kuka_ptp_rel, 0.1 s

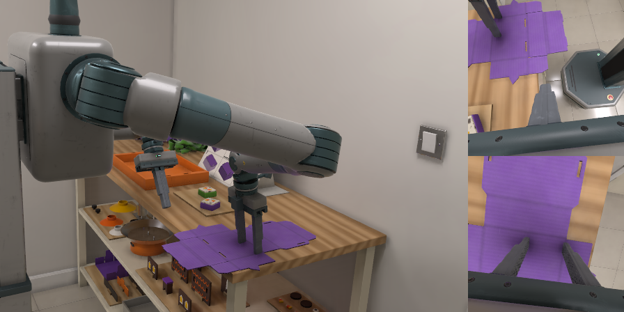R joints 76 22 -106 105 -118 73 -90, 548 -50 877, 15 0 -99, 2 -100 0, 70. L joints 15 56 -33 131 74 -75 -37, 399 205 934, 2 -53 -85, -100 -4 0, 0. Torso joints 834. Base. Camera -224 -1116 1482, 53 81 -25, 84 -54 6

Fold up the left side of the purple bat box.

R: PTP_REL {A1 -0.30, A2 0.19, A3 -0.25, A4 1.84, A5 -0.89, A6 0.82, A7 1.93}
L: PTP_REL {A1 -0.83, A2 -0.56, A3 -0.21, A4 -1.13, A5 0.19, A6 1.39, A7 -1.64}
